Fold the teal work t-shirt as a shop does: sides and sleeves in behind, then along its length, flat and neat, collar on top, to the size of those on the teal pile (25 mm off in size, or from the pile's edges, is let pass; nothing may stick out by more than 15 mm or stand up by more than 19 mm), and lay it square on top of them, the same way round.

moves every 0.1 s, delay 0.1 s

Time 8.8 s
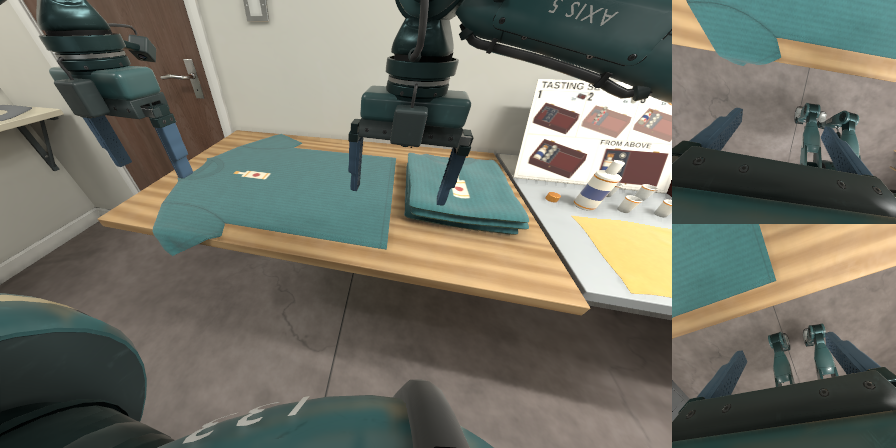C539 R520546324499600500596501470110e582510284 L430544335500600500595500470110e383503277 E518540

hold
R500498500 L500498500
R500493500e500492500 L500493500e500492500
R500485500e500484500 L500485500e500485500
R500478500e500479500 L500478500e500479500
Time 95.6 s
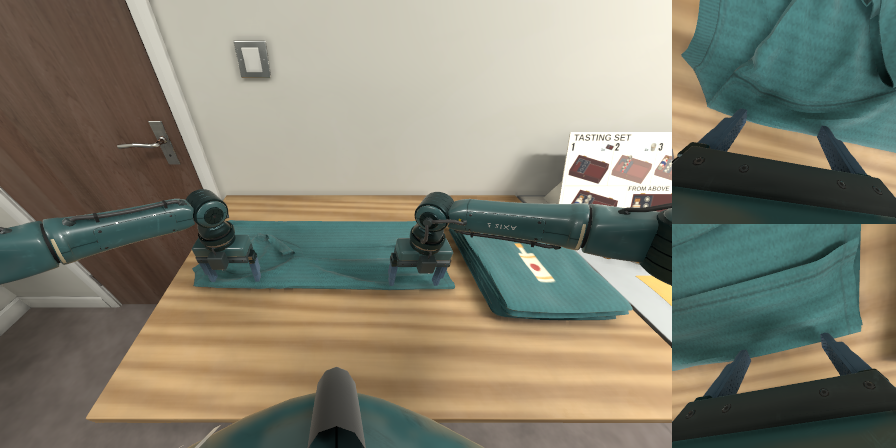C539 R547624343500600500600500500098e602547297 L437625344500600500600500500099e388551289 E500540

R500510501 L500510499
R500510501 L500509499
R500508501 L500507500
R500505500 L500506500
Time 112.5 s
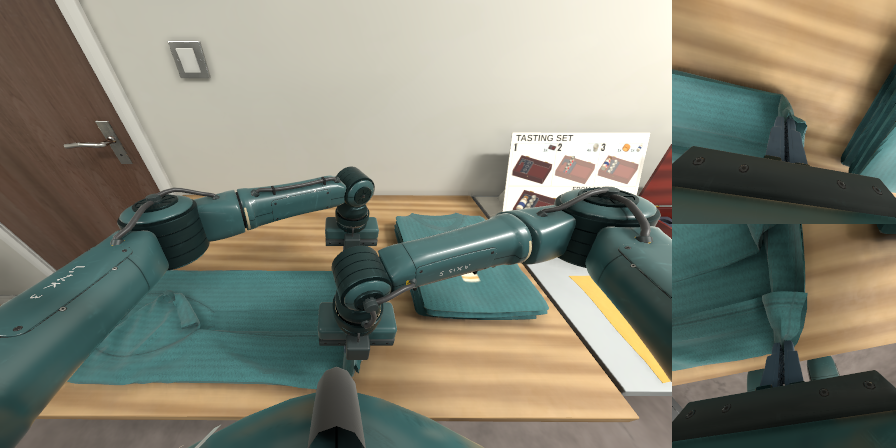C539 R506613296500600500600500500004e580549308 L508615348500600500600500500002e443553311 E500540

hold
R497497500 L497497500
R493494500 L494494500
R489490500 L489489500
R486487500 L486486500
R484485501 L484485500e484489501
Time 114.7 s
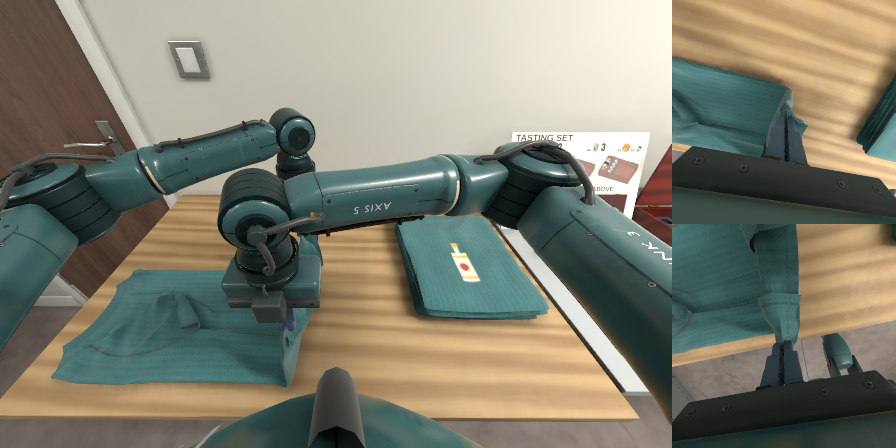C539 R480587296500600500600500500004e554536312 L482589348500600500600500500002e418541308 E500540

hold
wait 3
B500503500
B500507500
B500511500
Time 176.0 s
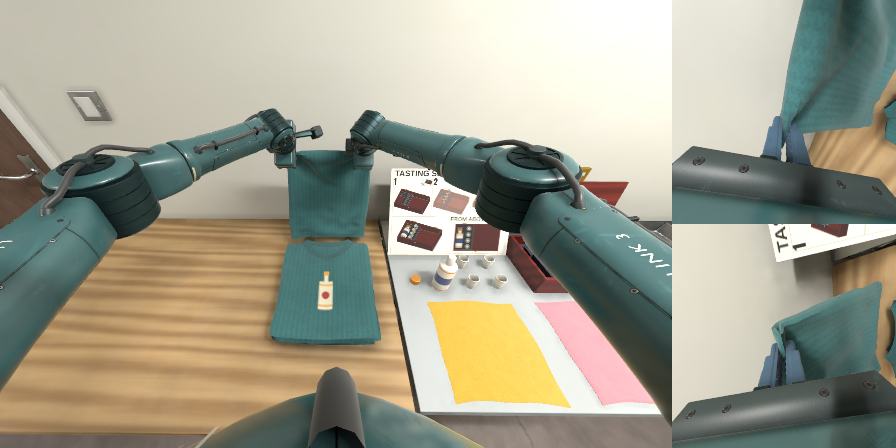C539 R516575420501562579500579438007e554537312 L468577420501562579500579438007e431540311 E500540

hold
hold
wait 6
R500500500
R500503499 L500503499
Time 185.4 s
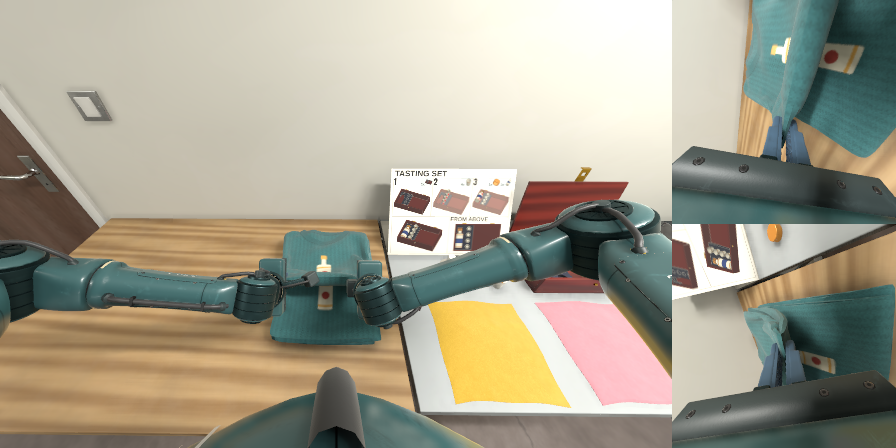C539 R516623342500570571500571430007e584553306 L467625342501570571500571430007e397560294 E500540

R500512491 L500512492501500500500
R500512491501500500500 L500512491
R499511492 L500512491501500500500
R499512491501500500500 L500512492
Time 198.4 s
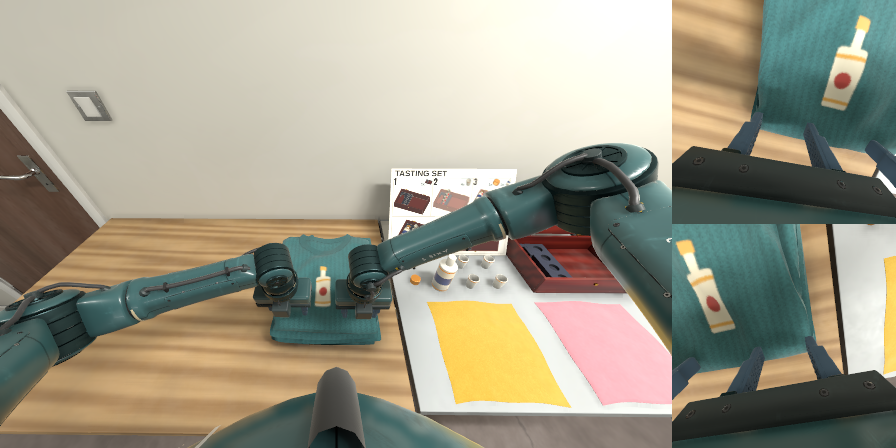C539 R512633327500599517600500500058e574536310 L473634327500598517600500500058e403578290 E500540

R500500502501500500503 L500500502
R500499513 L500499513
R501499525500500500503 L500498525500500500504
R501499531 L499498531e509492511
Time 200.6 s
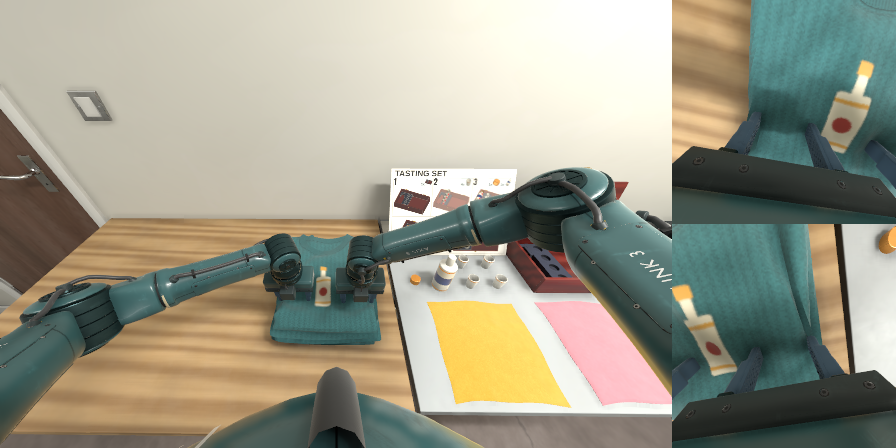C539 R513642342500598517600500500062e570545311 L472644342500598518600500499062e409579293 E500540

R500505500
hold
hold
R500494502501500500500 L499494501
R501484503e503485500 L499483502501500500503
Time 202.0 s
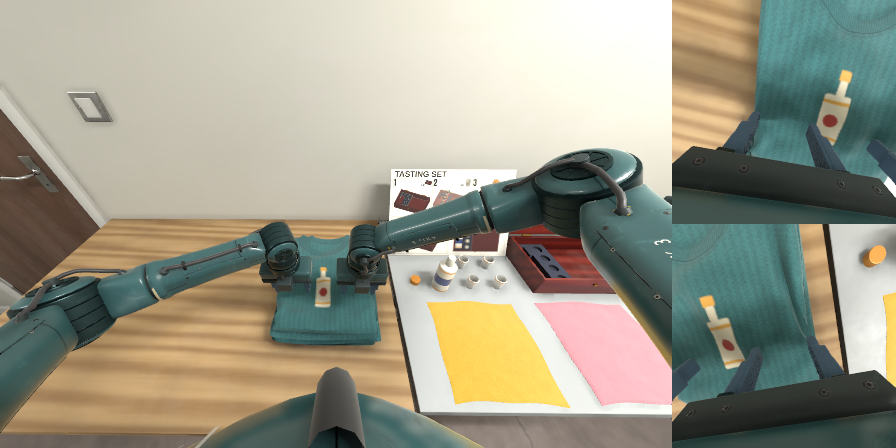C539 R513633343500598521600500499063e572538311 L472635344500598520600500499065e407576294 E500540

R500499526500500500506 L499498526500500500503
R501498531 L500498531
R501498529 L500498528
R501499518 L500498518
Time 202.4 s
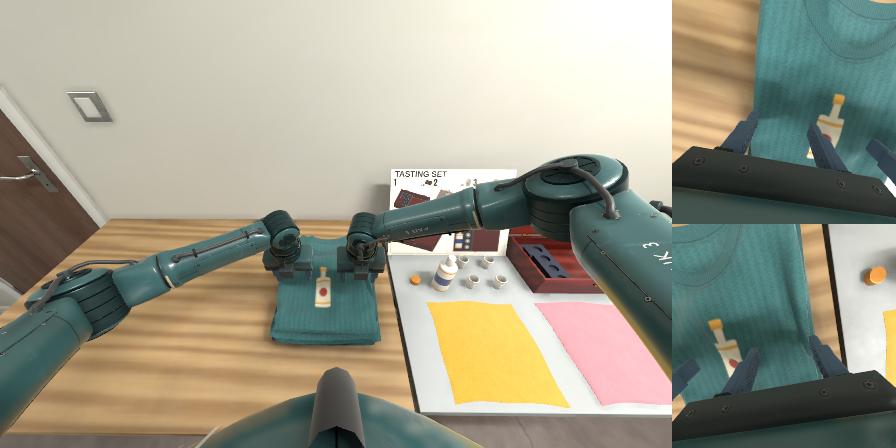C539 R513632355500598521600500499069e569541311 L471634355500598520600500499068e413574297 E500540

R500500506
hold
hold
R498501498500499500497 L499501501500500500497
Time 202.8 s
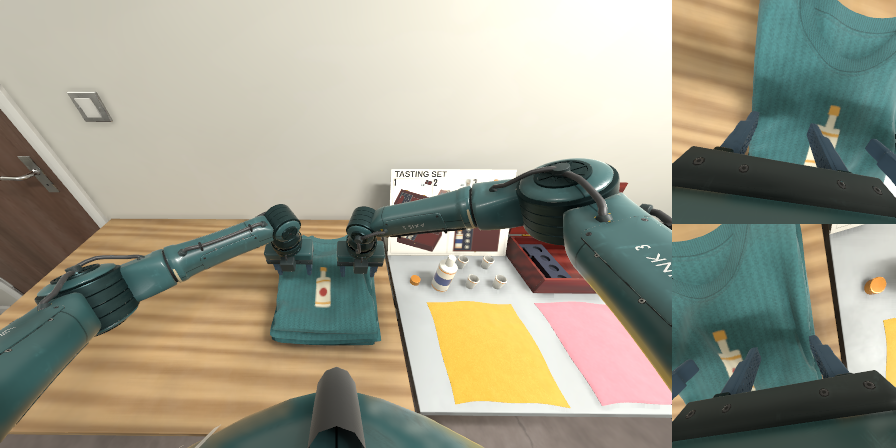C539 R513632357500598521600500499069e569541311 L471634357500598520600500499068e414574298 E500540

R496502497500499500492 L499503501500500500492
R493505495500500500500 L499505501
R492507494 L498507501
R494509494 L498508501
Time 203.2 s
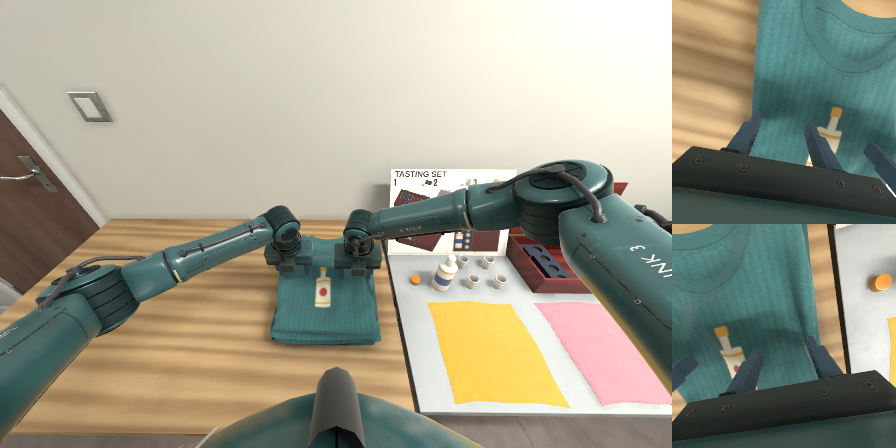C539 R511634355500598521600500499061e568542311 L471635357500598520600500499060e414574298 E500540

R497510496 L499510500
R499511498 L499511500
R499511499500500500497 L499512501500500500497e500502500
R499513499 L499513501
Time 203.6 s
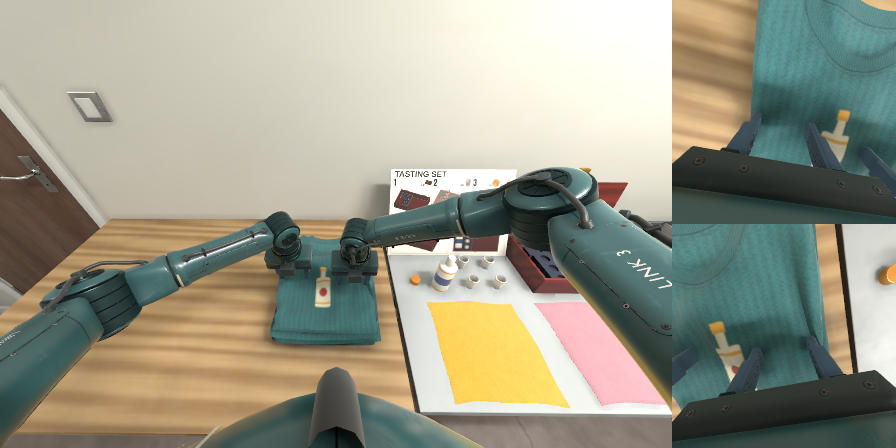C539 R510638354500598521600500499061e566544311 L470639357500598520600500499060e414576297 E500540

R499514500 L500513501
R500511500 L500511500
R500508500 L500508500
R500507500 L500505500
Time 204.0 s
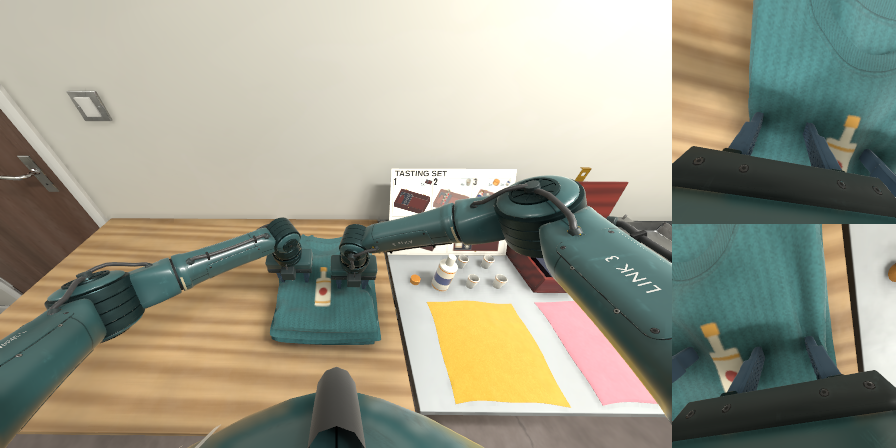C539 R509642354500598521600501499057e565547312 L470644358500598521600500499057e415577297 E500540

L500504500
hold
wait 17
R501503500500500499500 L500501500500500500500
R501500501 L500498500
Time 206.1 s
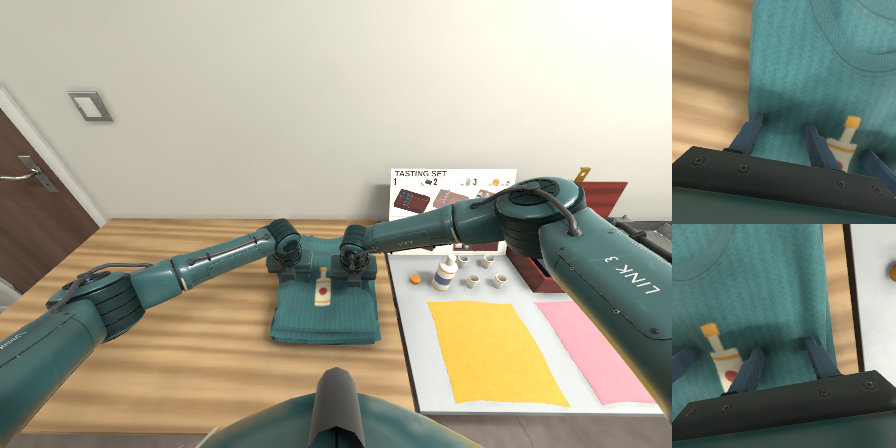C539 R509642354499598521600501499057e565547312 L470644358500598521600500499057e415577297 E500540

R501496502501500499500 L500493500501500500500
R501491503502500499500 L500489500502500500500
R501487503502500500500 L500486501
R501486504502500500500 L500486501502499500500
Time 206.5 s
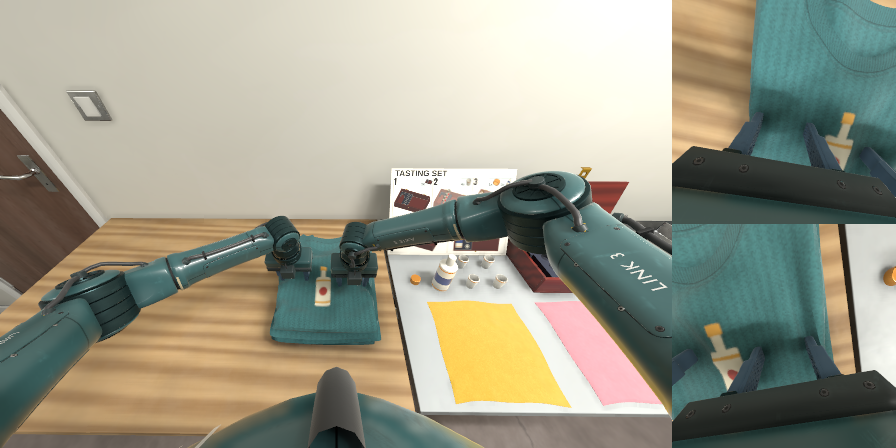C539 R510639354500597523600500500058e565546311 L470640357500597523600500499057e414576297 E500540

R501486504502500500500 L500486501
R500487503502500500500 L500487500502500500500
R500489502e499489501 L500490500
R500493501e500492500 L500493500
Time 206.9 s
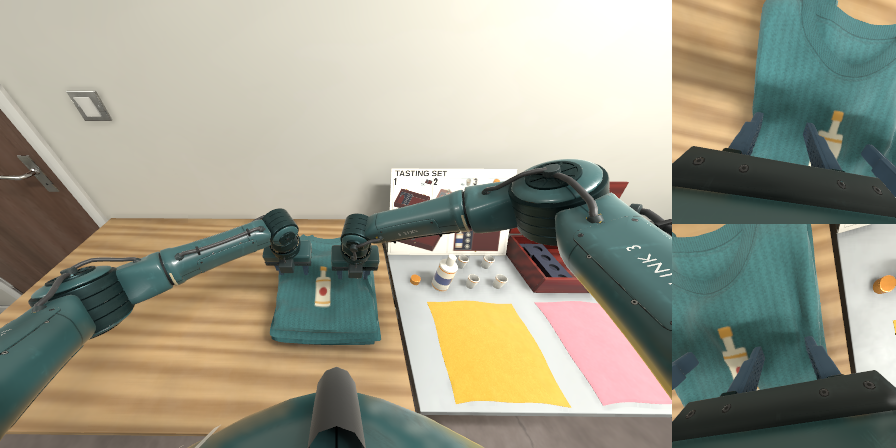C539 R510633356500597525600500500058e566540311 L470634358500597525600500500057e412574297 E500540

R500496501
L500499501
hold
hold
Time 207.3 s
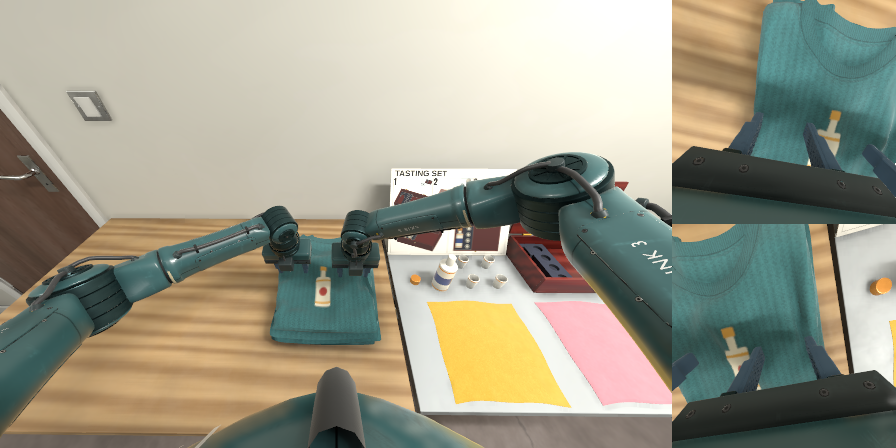C539 R510632356500597525600500500058e567540311 L470633358500597525600500500057e412574297 E500540

R501500512 L500500512
R502500524 L499499524
R503500530 L499498530
R504499528 L499499527
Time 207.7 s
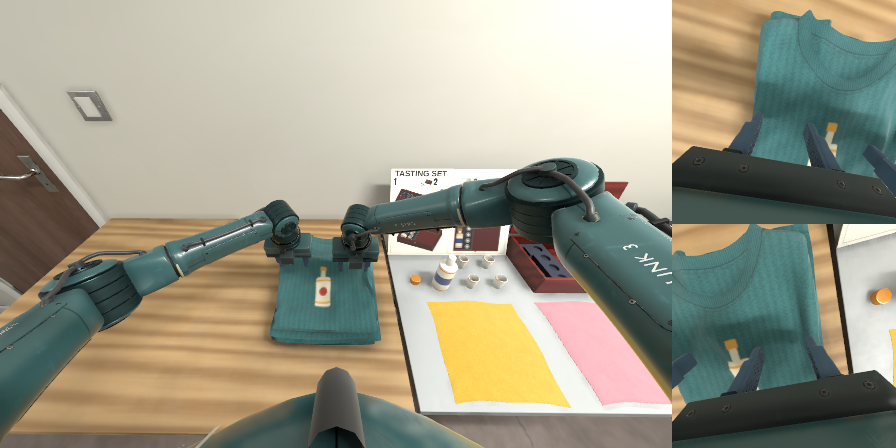C539 R511631362500597525600500500058e565541312 L470633365500597525600500500057e415573299 E500540

R502499517 L500499517
R500499506501500500500
R500500500
hold
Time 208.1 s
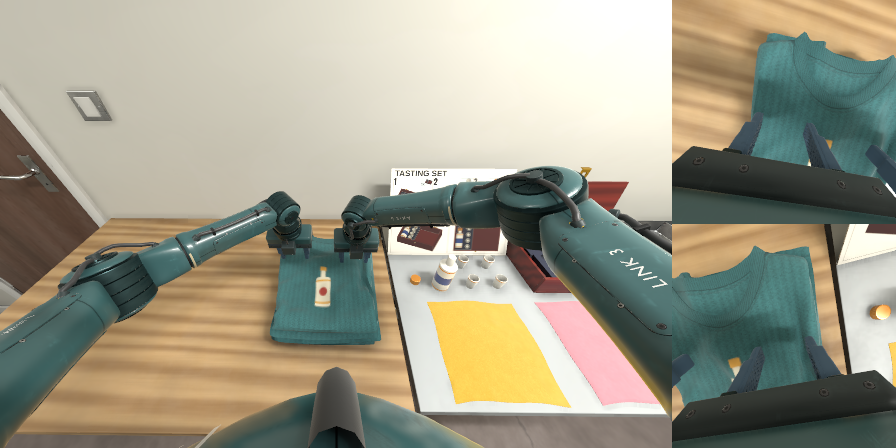C539 R511631368500597526600500500058e563544312 L470633371500597525600500500057e420571302 E500540

hold
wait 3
L500501500
hold
hold
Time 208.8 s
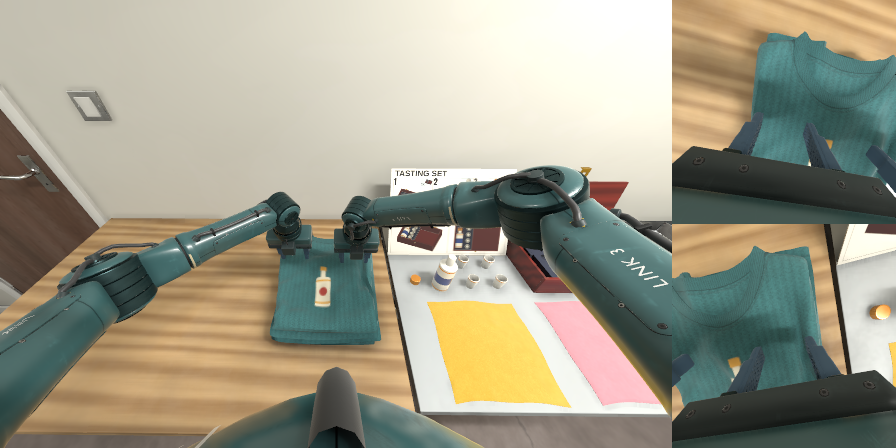C539 R511631368500597526600500500058e563544312 L470633370500597525600500500057e420572301 E500540

hold
R501501498500500500490 L502501500501500499508
R502502495500500500480 L504502501501500499514
R503502494 L504502501501500500500e503498502
R503502494500500500481 L505502502501500500509
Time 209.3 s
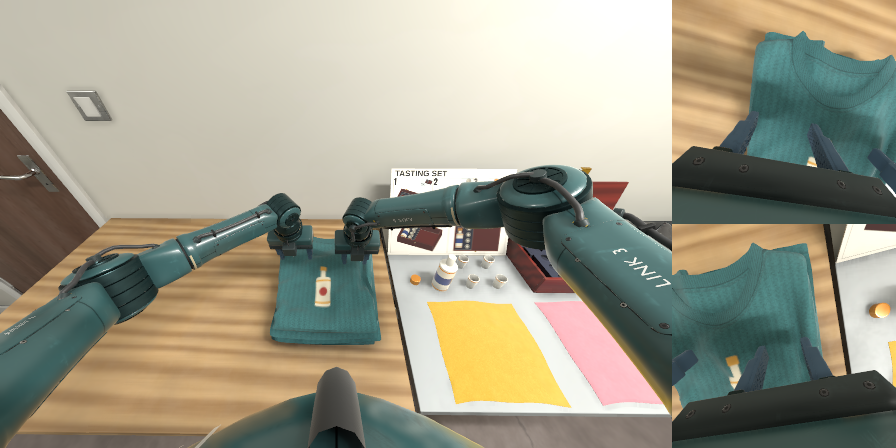C539 R512632367500597526600500500037e564543312 L471634371500596526600500500071e420572302 E500540

R502502494 L505502502501500500500
R502503494499500500487 L505503501501500500506
R502502495 L504503501
R502503494 L504502502501500500500
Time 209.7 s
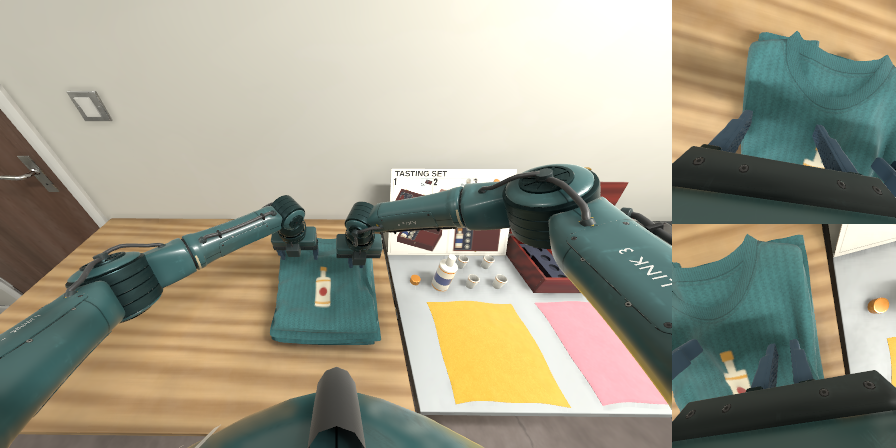C539 R513633364500597525600500500016e566543311 L473635371501596528600500500084e422572302 E500540

L503501501
R501500499
hold
R500500500
L500501500
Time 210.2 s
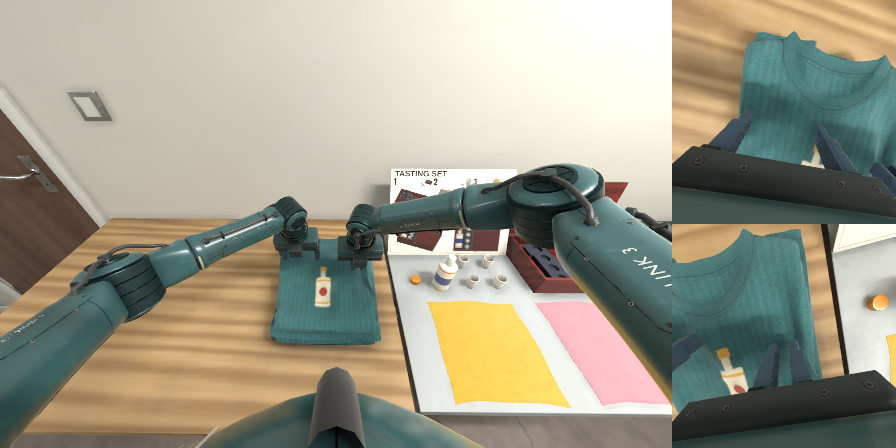C539 R514633363500597525600500500016e567543311 L474635372501596528600500500084e422572302 E500540

R500503500 L500502500
R500505500 L500505500
R500508500 L500508500
R500511500 L500511500
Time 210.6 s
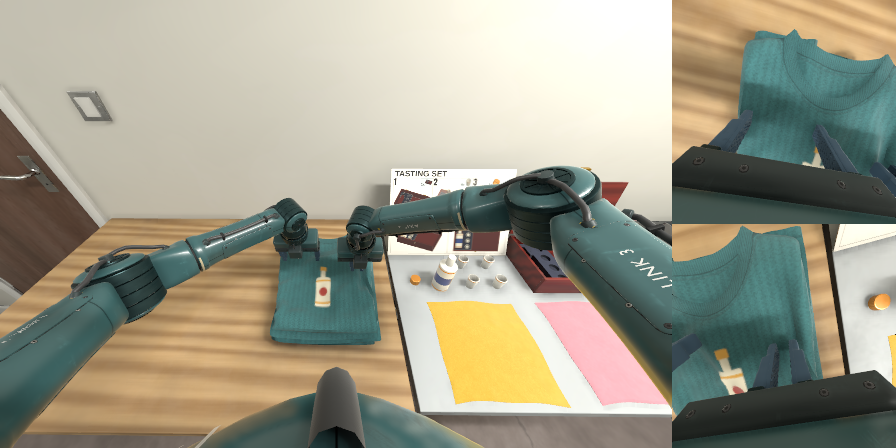C539 R513635363500597525600500500016e566544311 L474637372501596528600499499084e423573302 E500540

R500512500 L500512501
R500512499 L500512501
R500512500 L500512500
R500512500 L500511500
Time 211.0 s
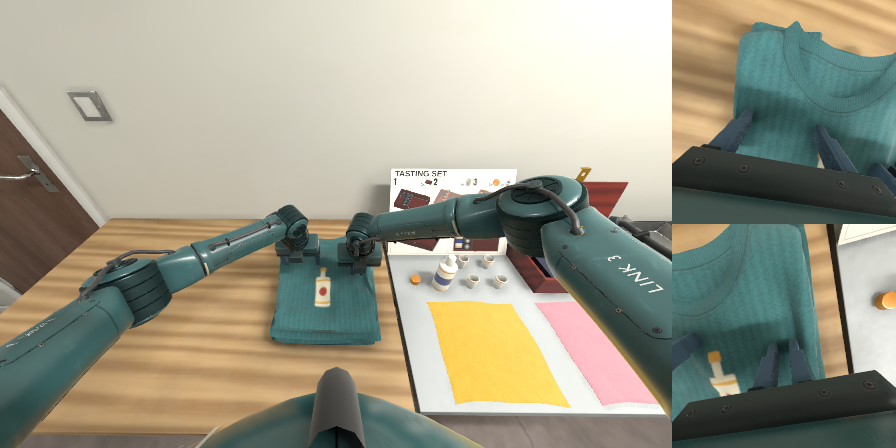C539 R514640363500597525600500500016e565547311 L474642372501596528600500499084e424575301 E500540

R500509500 L500509500
R500507500 L500507500
hold
hold
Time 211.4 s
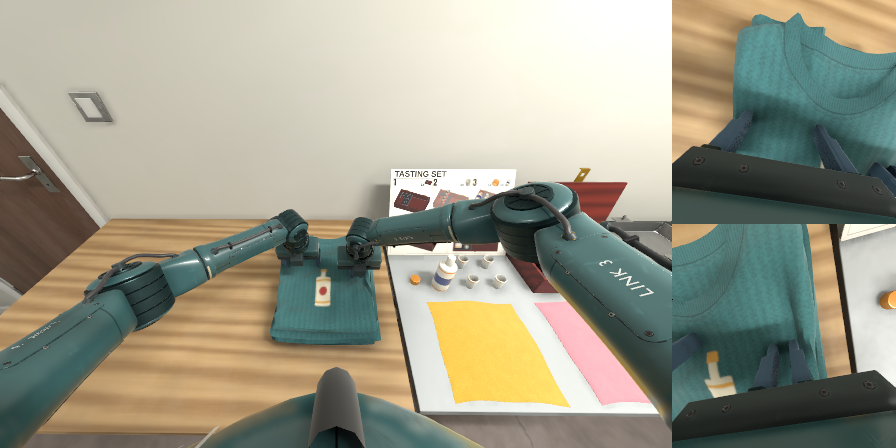C539 R513642364500597526600500499016e564549312 L474644372501596529600499499084e425576301 E500540

hold
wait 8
R500503500500500500500 L499503500500500501500
R500500500501500500500 L499500500
R500495500502500500500 L499495500501500501500
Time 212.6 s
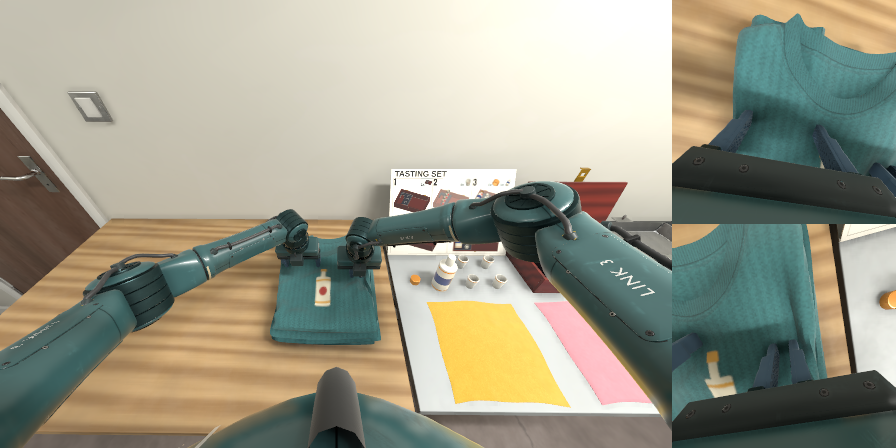C539 R513642364500596526600500500016e564549311 L474643372501596529600499499084e425576301 E500540

R500490500503500500500 L499489500
R500486500503500500500 L500486500502500500500
R500485500503500500500 L500485500503500500500
R501485501503500500500 L500485500
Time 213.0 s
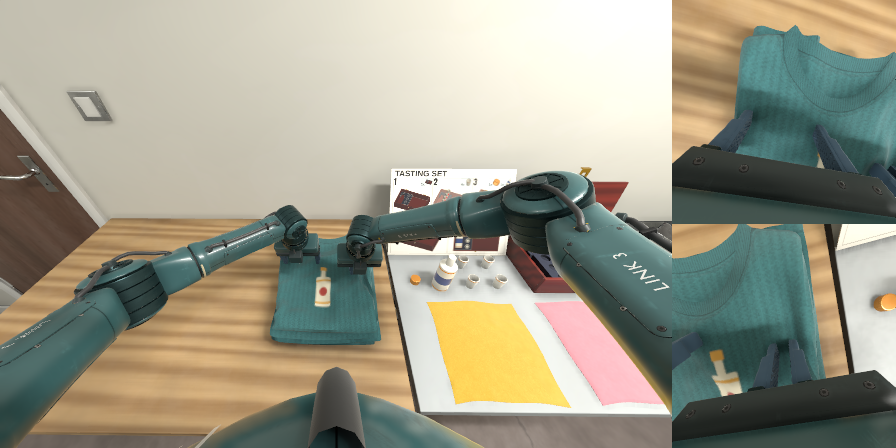C539 R513637363500595530600500500016e566545311 L474639372501595531600499499084e423575301 E500540

R500487500503500500500 L500486500502499500500
R500489500503500500500 L500489500e495493502
R500493500 L499493500501500500500
L500496500
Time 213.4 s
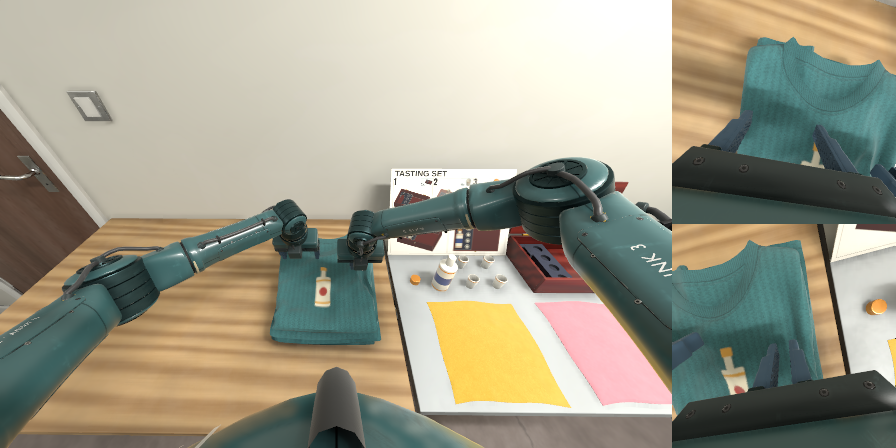C539 R514632363500594534600500500016e568540311 L474633372501594534600500500084e420572301 E500540

R500499500
hold
hold
R501500503500500500503 L500500502
R502500506501500500506 L500500505
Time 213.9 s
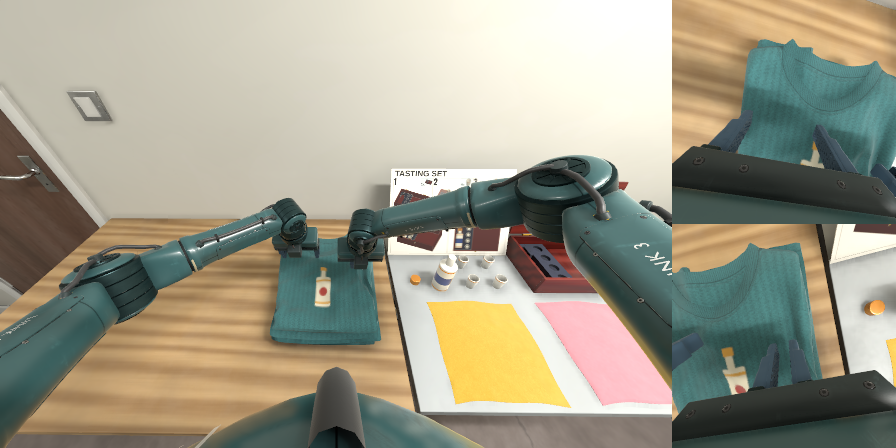C539 R514631364500594534600500500016e568540311 L474633372501594534600500500084e420572301 E500540

R504501510 L500500509501500500500
R505501513501500500503 L500500512
R505500515 L499500513501500500500
R505500515501500500504 L499500513501500500500
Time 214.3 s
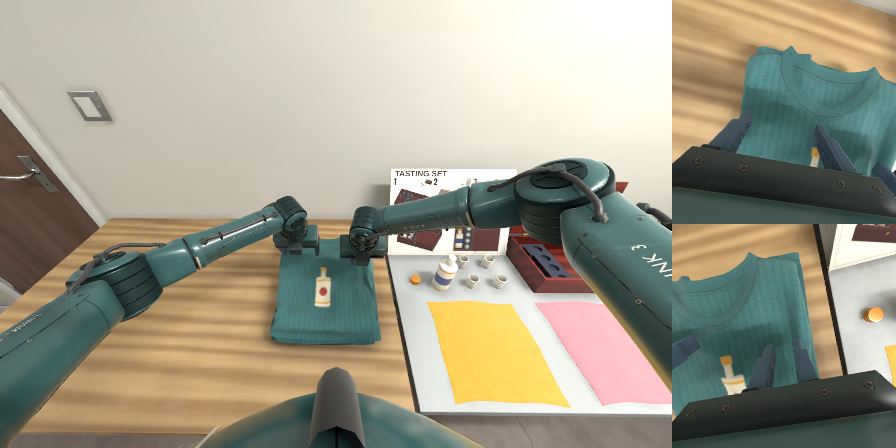C539 R515631368500594535600500500025e568542311 L474633376500594535600500500084e423571303 E500540

R505500515502500500500 L499500513502500500500
R505500514 L499500512
R504500511501500500500 L499500510
R503500508 L500500507501500500500
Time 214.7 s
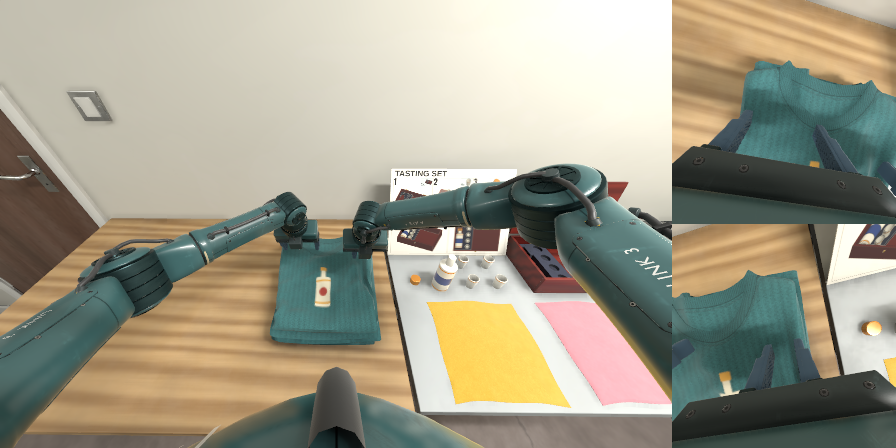C539 R518631374500593537600500499029e567544311 L473633381500593537600500500084e426571304 E500540

hold
R500500501 L500500501
R500500500
hold
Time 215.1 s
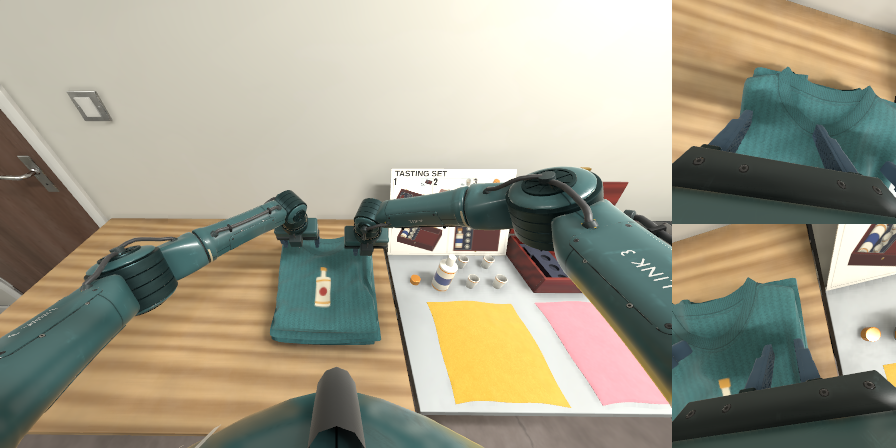C539 R518631376500593537600500500029e567544311 L473633382500593537600500500084e427571304 E500540

hold
R500503501 L500503499
R500506501 L500506499
R499510501498500500500 L501510498
R499513501 L501513498
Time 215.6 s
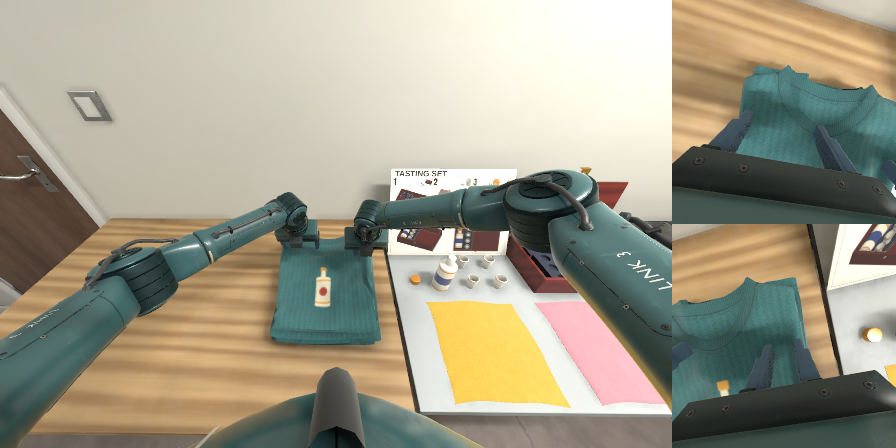C539 R518634376500593536600500499029e566546311 L473635382500593537600500500084e427572303 E500540

R500514501498500500500 L501514498
R500514501498500500500 L501514499
R499514501498500500500 L501515499
R499514500 L500514500
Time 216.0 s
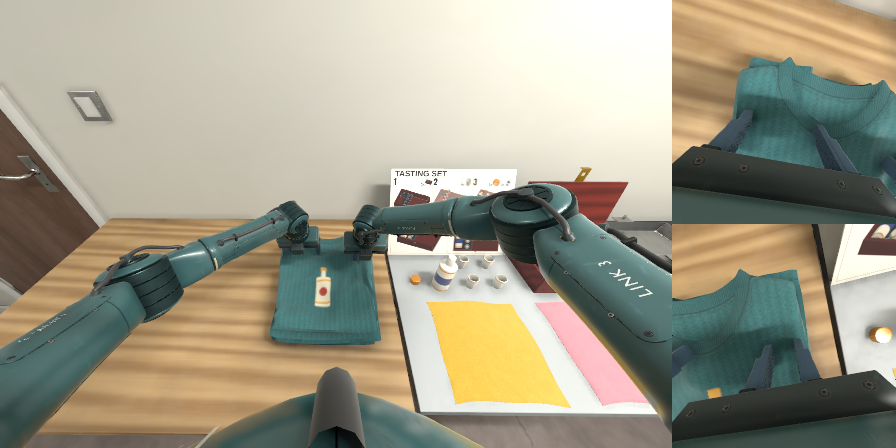C539 R518640377500594533600500499029e563551311 L474641381500593537600500500084e429574303 E500540

R500511500 L499511500
R501509499 L500508500
L500506500
R500507500
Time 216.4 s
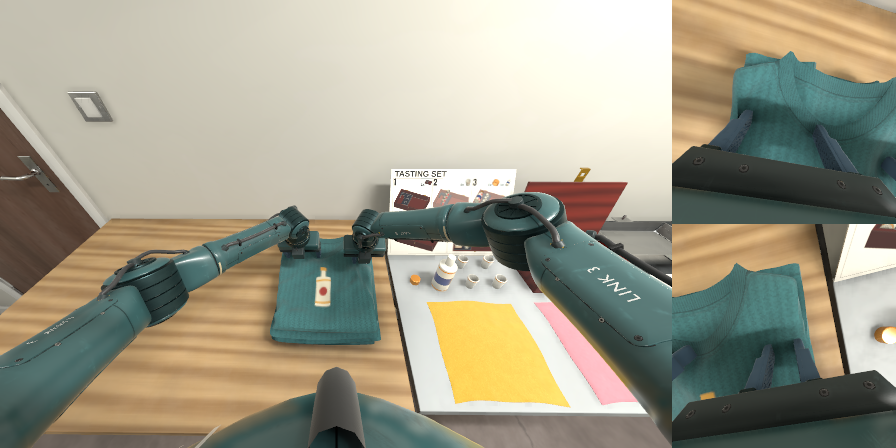C539 R518642377500594534600500499029e562553311 L474644382500592538600500499084e430575303 E500540

hold
hold
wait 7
R501504499500500499500 L500502500
R501501499501500499500 L500498500500500500500
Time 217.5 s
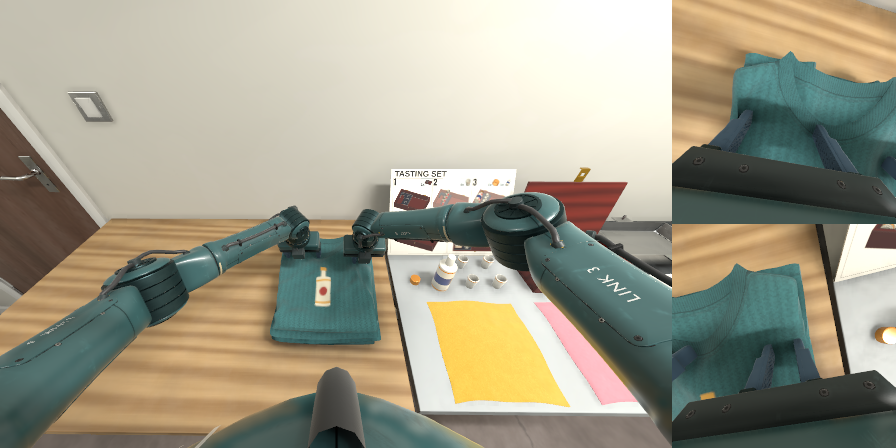C539 R518642377500594534600500499029e562553311 L474644382500592538600500499084e430575303 E500540

R500496500501500500500 L500493501
R500490500502500500500e503486501 L500488500501500499500
R501486500503500500500e504485502 L500485500
R501484500503500500500 L499484500501500500500
